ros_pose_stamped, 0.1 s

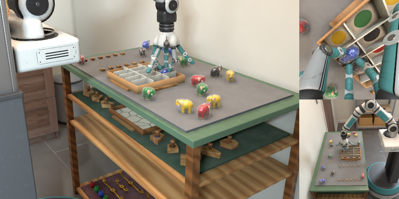R 582 -3 64, 0 0 -100, 2 100 0, 32, tips 0 -24 146, 111 -36 131, 14 19 146, -14 19 146, -109 -35 133. Base. Camera -309 -1164 522, 53 76 -38, 82 -57 0
pose: {position: {x: 0.5822, y: -0.0034, z: 0.0639}, orientation: {x: -0.011, y: -1.000, z: 0.001, w: 0.000}}
gripper: {position: 0.0315}
thumb: {thumb_x: 0.0000, thumb_y: -0.0239, thumb_z: 0.1463}
index: {index_x: 0.1112, index_y: -0.0360, index_z: 0.1308}
middle: {middle_x: 0.0141, middle_y: 0.0188, middle_z: 0.1461}
ring: {ring_x: -0.0141, ring_y: 0.0193, ring_z: 0.1464}
little: {little_x: -0.1089, little_y: -0.0351, little_z: 0.1328}
base: {forward: 0.0000, left: 0.0000, turn_left: 0.000}

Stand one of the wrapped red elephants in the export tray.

pose: {position: {x: 0.5822, y: -0.0030, z: 0.0759}, orientation: {x: -0.011, y: -1.000, z: 0.001, w: 0.000}}
gripper: {position: 0.0314}
thumb: {thumb_x: 0.0000, thumb_y: -0.0235, thumb_z: 0.1463}
index: {index_x: 0.1131, index_y: -0.0364, index_z: 0.1288}
middle: {middle_x: 0.0138, middle_y: 0.0184, middle_z: 0.1461}
ring: {ring_x: -0.0137, ring_y: 0.0188, ring_z: 0.1464}
little: {little_x: -0.1127, little_y: -0.0362, little_z: 0.1290}
